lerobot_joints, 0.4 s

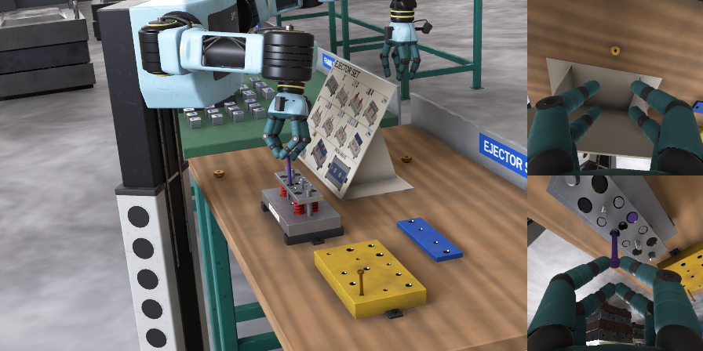R joints 89 19 -102 126 -88 97 -58, 257 -78 993, -9 -33 -94, 97 -25 0, 8, tips 19 -12 130, 19 12 130, -19 6 128, -19 -6 128. L joints 99 70 -96 98 -82 94 -22, 459 359 1071, -7 -5 -100, 65 -76 0, 36, tips 19 26 131, 19 -26 131, -19 -26 131, -19 26 131. Torso joints 777. Base. Camera 702 -1615 1521, -29 90 -34, 96 28 -8
{"right_j1.pos": 89.2, "right_j2.pos": 19.1, "right_j3.pos": -102.3, "right_j4.pos": 126.2, "right_j5.pos": -87.5, "right_j6.pos": 97.2, "right_j7.pos": -57.6, "right_grip.pos": 7, "right_thumb_x.pos": 18.7, "right_thumb_y.pos": -12.5, "right_thumb_z.pos": 129.9, "right_index_x.pos": 18.6, "right_index_y.pos": 12.0, "right_index_z.pos": 130.2, "right_middle_x.pos": -18.6, "right_middle_y.pos": 6.0, "right_middle_z.pos": 128.0, "right_ring_x.pos": -18.6, "right_ring_y.pos": -5.8, "right_ring_z.pos": 127.9, "left_j1.pos": 99.1, "left_j2.pos": 70.2, "left_j3.pos": -96.4, "left_j4.pos": 97.8, "left_j5.pos": -82.3, "left_j6.pos": 93.6, "left_j7.pos": -21.7, "left_grip.pos": 32, "left_thumb_x.pos": 18.8, "left_thumb_y.pos": 25.9, "left_thumb_z.pos": 130.9, "left_index_x.pos": 18.6, "left_index_y.pos": -25.9, "left_index_z.pos": 131.1, "left_middle_x.pos": -18.6, "left_middle_y.pos": -25.7, "left_middle_z.pos": 131.1, "left_ring_x.pos": -18.6, "left_ring_y.pos": 26.0, "left_ring_z.pos": 131.1, "t1.pos": 777.1, "forward.pos": 0.0, "left.pos": 0.0, "turn_left.pos": 0.0}

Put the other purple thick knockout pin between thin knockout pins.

{"right_j1.pos": 88.6, "right_j2.pos": 19.0, "right_j3.pos": -103.3, "right_j4.pos": 125.9, "right_j5.pos": -88.8, "right_j6.pos": 96.6, "right_j7.pos": -57.8, "right_grip.pos": 0, "right_thumb_x.pos": 18.7, "right_thumb_y.pos": -4.7, "right_thumb_z.pos": 126.8, "right_index_x.pos": 18.6, "right_index_y.pos": -2.9, "right_index_z.pos": 123.3, "right_middle_x.pos": -18.6, "right_middle_y.pos": -1.7, "right_middle_z.pos": 124.6, "right_ring_x.pos": -18.6, "right_ring_y.pos": 2.3, "right_ring_z.pos": 124.2, "left_j1.pos": 99.1, "left_j2.pos": 70.2, "left_j3.pos": -96.4, "left_j4.pos": 97.8, "left_j5.pos": -82.3, "left_j6.pos": 93.6, "left_j7.pos": -21.7, "left_grip.pos": 32, "left_thumb_x.pos": 18.8, "left_thumb_y.pos": 26.1, "left_thumb_z.pos": 131.6, "left_index_x.pos": 18.6, "left_index_y.pos": -26.2, "left_index_z.pos": 131.5, "left_middle_x.pos": -18.6, "left_middle_y.pos": -26.1, "left_middle_z.pos": 131.5, "left_ring_x.pos": -18.6, "left_ring_y.pos": 25.6, "left_ring_z.pos": 131.4, "t1.pos": 777.1, "forward.pos": 0.0, "left.pos": -0.1, "turn_left.pos": 0.0}
